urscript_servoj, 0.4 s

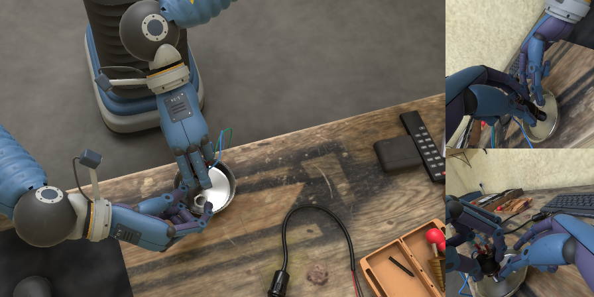R joints 84 28 -63 62 126 -56 10, 947 -50 951, -39 80 -45, 89 45 3, 23, tips 16 14 144, 15 70 142, 6 34 81, -9 32 70. L joints 119 16 -108 87 57 -73 77, 904 -37 972, 24 19 -95, -97 0 -25, 28, tips 13 -24 145, 24 -64 142, 5 -69 143, -9 -36 57. Torso joints 230. Camera 1210 -129 1658, -42 19 -89, 31 95 6
servoj([1.4701, 0.4902, -1.0944, 1.0751, 2.1915, -0.9857, 0.1820]) # right
rq_move(204) # right
set_thumb([0.016, 0.014, 0.144]) # right
set_index([0.015, 0.070, 0.142]) # right
set_middle([0.006, 0.034, 0.081]) # right
set_ring([-0.009, 0.032, 0.070]) # right
servoj([2.0847, 0.2784, -1.8845, 1.5149, 0.9941, -1.2811, 1.3457]) # left
rq_move(194) # left
set_thumb([0.013, -0.024, 0.145]) # left
set_index([0.024, -0.064, 0.142]) # left
set_middle([0.005, -0.069, 0.143]) # left
set_ring([-0.009, -0.036, 0.057]) # left
set_torso([0.230])

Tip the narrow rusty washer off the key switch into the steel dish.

servoj([1.4696, 0.4890, -1.0949, 1.0772, 2.1891, -0.9818, 0.1853]) # right
rq_move(201) # right
set_thumb([0.015, 0.013, 0.144]) # right
set_index([0.015, 0.069, 0.142]) # right
set_middle([0.006, 0.035, 0.081]) # right
set_ring([-0.009, 0.031, 0.070]) # right
rq_move(228) # left
set_thumb([0.016, -0.057, 0.142]) # left
set_index([0.021, -0.048, 0.136]) # left
set_middle([0.005, -0.047, 0.133]) # left
